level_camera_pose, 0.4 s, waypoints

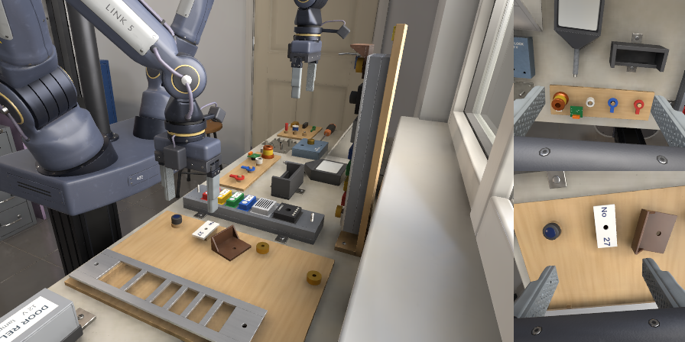R -116 296 540, 0 100 0, 90 0 -43, 87. L 126 145 875, 0 100 0, -43 0 -90, 110. Base. Camera 1149, 1 40 92, 100 -3 0
R471574385500600500590500457087 L531536469500600500457500410110 B500500500

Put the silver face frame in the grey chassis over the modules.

R469574369500600500597500524087 L532536469500600500457500410110
